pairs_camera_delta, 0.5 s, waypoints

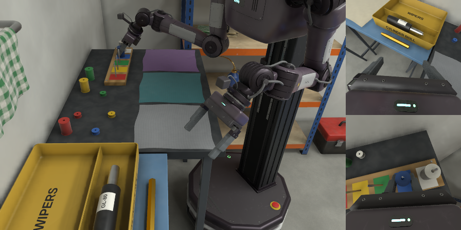R -253 -310 1410, -58 61 54, 13 -58 80, 35. L 72 63 750, -64 75 15, -45 -53 72, 110. Base. Camera 1422, 1 -81 -58

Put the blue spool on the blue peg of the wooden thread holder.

R: position x=+0 y=+0 z=+0 rotation rx=-0.4 ry=+0.4 rz=-0.1 grip=+19 | L: position x=+0 y=+0 z=+0 | base forward=+0 left=+1 turn_left=+0.0
